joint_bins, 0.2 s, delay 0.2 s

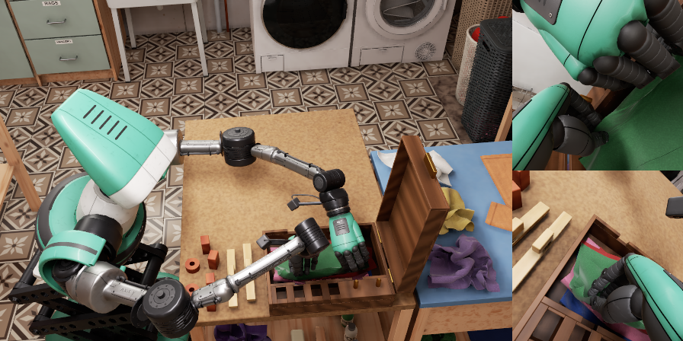R joints 129 25 -89 61 123 -94 -62, 625 -92 57, 0 -22 -98, -24 95 -21, 0, tips 14 46 122, 22 56 126, 3 48 125, -12 47 122, -28 49 110. L joints 117 12 -74 51 102 -58 -49, 754 -53 53, 34 -12 -93, -17 97 -19, 0, tips 14 -37 125, 19 -50 125, 4 -49 126, -12 -47 122, -27 -49 109. Torso joints 58. Base. Camera 716 -871 1171, -16 70 -70, 98 18 -4

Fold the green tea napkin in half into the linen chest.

128 128 129 130 129 129 130 0 128 128 128 128 128 128 128 128 128 128 128 128 128 128 128 132 134 119 134 137 132 129 0 128 128 128 128 128 128 128 128 128 128 128 128 128 128 128 127 128 128 128
